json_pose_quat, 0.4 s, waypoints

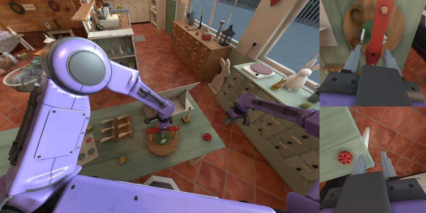R 548 -399 907, 0 0 -100, 25 -97 0, 36. L 420 29 945, 0 0 -100, -97 -24 0, 50. Base. Camera 126 10 1530, 62 8 -78, 13 -99 0
{"right": {"position": [0.548, -0.399, 0.907], "rotation": [0.002, 0.992, 0.124, 0.000], "gripper": 0.036}, "left": {"position": [0.420, 0.029, 0.945], "rotation": [0.000, -0.788, 0.616, 0.002], "gripper": 0.050}, "base": [0.000, 0.000, 0.000]}

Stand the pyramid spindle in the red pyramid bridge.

{"right": {"position": [0.548, -0.398, 0.908]}, "left": {"position": [0.419, 0.030, 0.990], "rotation": [0.002, -0.787, 0.617, 0.002]}}
